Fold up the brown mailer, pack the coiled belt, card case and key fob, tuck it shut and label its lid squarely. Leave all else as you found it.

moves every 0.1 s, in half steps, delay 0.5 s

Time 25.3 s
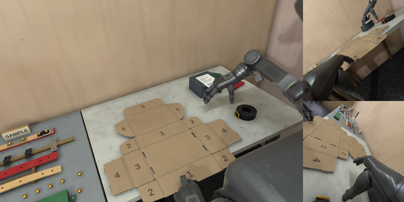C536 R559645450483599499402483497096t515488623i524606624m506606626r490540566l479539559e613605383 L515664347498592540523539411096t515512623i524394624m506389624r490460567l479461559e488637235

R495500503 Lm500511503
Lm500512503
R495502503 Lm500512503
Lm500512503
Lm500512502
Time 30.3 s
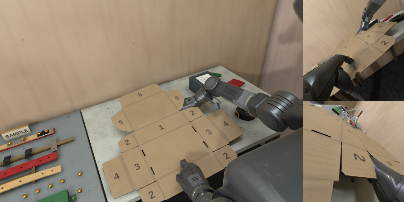C536 R517666443479598502402479493028t555604574i526640601m504653602r483645597l460622585e583606381 L517658362495592538530538412096t515512623i524394624m506394625r490460567l479461559e493643250

Rt501500500
Rt501500500 L498520498m502505503
Lm502507503
Rt501499500 Lm502509503
Lm502510503
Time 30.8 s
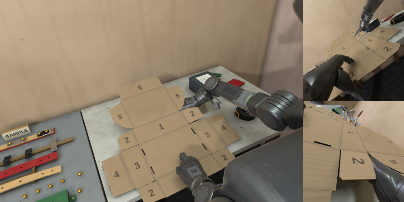C536 R518666443479598502402479493027t554604574i526640601m504653602r483645597l460622585e583605381 L518661369495592540530540413096t515512623i524394624m505391624r490460567l479461559e491644260

R501494504504500499500 L500518500m502512504
R514482513509500496500t499500500 L500522500m501513504
R523468515513500495500t501500500 L500526498m501514504
R525452506519502496500t502500500 L498526498m500517504
R524442491527502500500 L499526496i499501500m499521504
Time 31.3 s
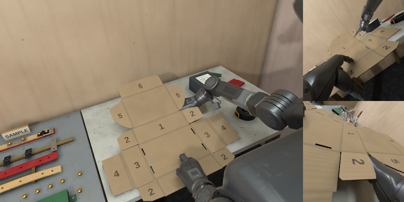C536 R518666443479598501403479493028t556604574i526641601m504653602r483645597l460622585e583605381 L518662369494591541530541414096t515512623i524394624m506388624r490460567l479461559e491644258

R520438476532502503500t499500500e587554468 Lm498524505
R518440463536498504500t499500500 L499526494487500495500m498527505
R520444453538496504500t498501500 Lm497529505
R524452444536492506500t499500500 Lm497530504
R527458432532488505500 Lm497531504
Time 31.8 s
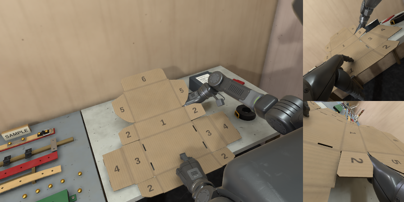C536 R522659445482598512402482491028t557603574i526641601m504653602r483645597l460622585e590610379 L518663369494590543529543414096t515512623i524393624m509382623r490460567l479461559e491644258

R531470425523486505500t504499500i500503496 Lm498531504
R531486423512486503500t504499500 L495534497m499530504
R532500429504490501500 Lm499526503
R527508440500494498500t507498499 Lm499521503
R520512457t507498498 Lm499519503
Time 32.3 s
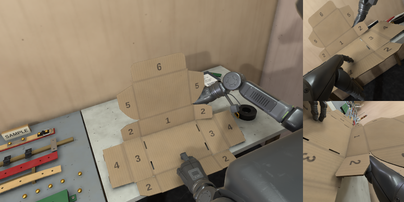C536 R529645436477589540403482484026t551605575i526641601m504653602r483645597l460622585e611621370 L518662369494589544529544415096t515512623i523395624m507387623r490460567l479461559e491644258

R509508479t508498498 Lm499518503
R499504496500498500500t507498499 Lm499517503
Rt506498499 Lm499516503
Lm499515503
Lm499515502
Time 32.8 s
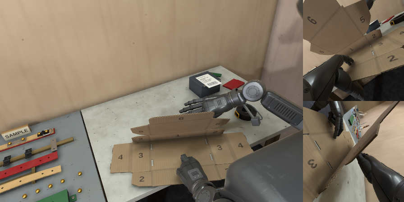C536 R537643418473585545405483475027t552605575i526641600m504653602r483645597l460622585e628626359 L518662369494590543529543414096t515512623i523394624m506399625r490460567l479461559e491644258

Rt504499500 Lm499514502
Lm499514502
Lm499513502
Rt502499500 Lm499513502
Lm499512502
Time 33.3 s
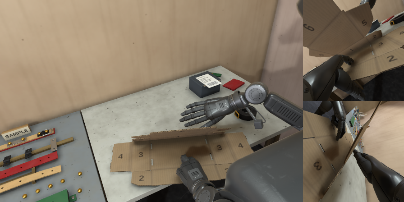C536 R538644417472585545405483474028t557603574i526641600m504653602r483645597l460622585e630626357 L518662369494590543529543414096t515512623i523394624m506397626r490460567l479461559e491644258

Rt501499500
Rt502499500 Lm499512502
hold
Rt501500500
Lm499512503
Rt501500500
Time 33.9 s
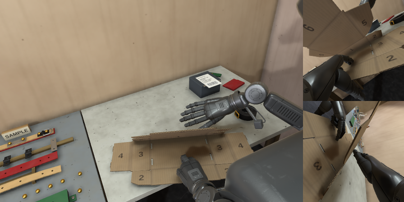C536 R538644417472585545405483474029t557603574i526641600m504653602r483645597l460622585e630626357 L518663369494590543529543414096t515512623i523394624m506396626r490460567l479461559e491644258

Rt501500500
hold
Rt501499500 Lm499514502
Rt502499499
Rt501499499
Rt501500500
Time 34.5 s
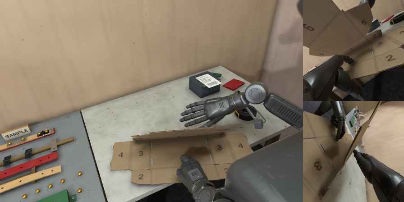C536 R538644417472585544405483474028t556604574i526641600m504653602r483645597l460622585e630626357 L518663369494590543529542414096t515512623i523394624m506393626r490460567l479461559e491644258

Rt505498500
Rt504498500
Rt500500499
Rt498501500 Lm499515502
hold
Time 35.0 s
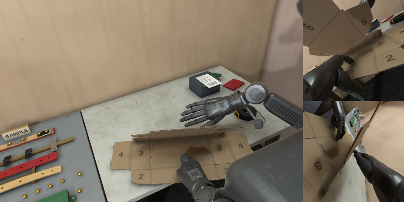C536 R538644417472585544405483474028t555603574i526641600m504653602r483645597l460622585e630626357 L518663369494590542529542414096t515512623i523394624m506393625r490460567l479461559e491644258

Rt498501500
Rt497501500
Rt496501500 Lm498515503r500500499
Rt497501500
Lm498516503
